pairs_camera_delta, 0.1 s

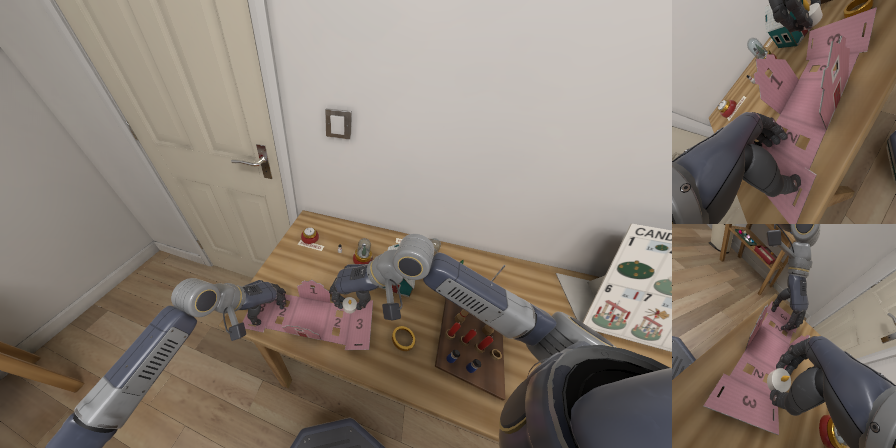R 35 204 575, 0 74 68, -97 -17 19, 30, tips 15 23 124, 24 68 126, 6 68 125, -10 42 56, -22 42 51. L -191 255 644, 0 74 67, -72 46 -51, 58, tips 14 -10 124, 21 -84 125, 4 -84 125, -12 -87 122, -27 -88 110. Base. Camera 1438, 0 -74 -67

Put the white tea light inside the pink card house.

R: position x=-42 y=+27 z=+10 rotation rx=-0.1 ry=-1.1 rz=-1.0 grip=-15 thumb thumb_x=+1 thumb_y=+17 thumb_z=-4 index index_x=-1 index_y=-9 index_z=-2 middle middle_x=+1 middle_y=-8 middle_z=-3 ring ring_x=+0 ring_y=+0 ring_z=+0 little little_x=+1 little_y=-1 little_z=+0 | L: position x=-1 y=+10 z=+7 rotation rx=-0.8 ry=-0.3 rz=+0.6 grip=+3 thumb thumb_x=+1 thumb_y=+1 thumb_z=+1 index index_x=+1 index_y=-2 index_z=+0 middle middle_x=+0 middle_y=-1 middle_z=+0 ring ring_x=+0 ring_y=+0 ring_z=+0 little little_x=+0 little_y=+0 little_z=-1 | base forward=+0 left=+0 turn_left=+0.0
